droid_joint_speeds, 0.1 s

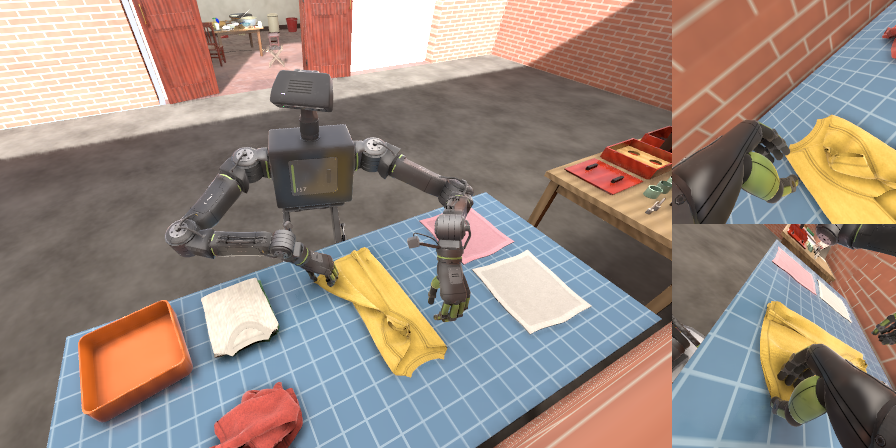R joints 73 38 -80 116 88 -59 -17, 363 -14 795, 0 0 -100, -2 100 0, 25, tips 15 27 124, 21 67 125, 4 66 125, -12 68 122, -28 70 109. L joints 73 51 -57 93 62 -76 41, 586 266 891, 0 -14 -99, -100 -4 1, 30, tips 15 -24 124, 21 -69 125, 4 -69 125, -12 -70 121, -28 -72 109. Torso joints 285. Base. Camera 984 -68 1607, -73 12 -68, 16 99 0

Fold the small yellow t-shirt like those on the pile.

[0.00, 0.00, 0.00, 0.00, 0.00, 0.00, 0.00, 0.73, 0.000, 0.000, 0.000, 0.000, 0.000, 0.000, -0.004, 0.009, 0.005, 0.000, 0.000, 0.000, 0.000, 0.000, 0.000, 0.00, 0.00, 0.00, 0.00, 0.00, 0.00, 0.00, 0.68, 0.000, 0.000, 0.000, 0.000, 0.000, 0.000, 0.000, 0.000, 0.000, 0.000, 0.000, 0.000, 0.000, 0.000, 0.000, 0.000, 0.000, 0.000, 0.00]
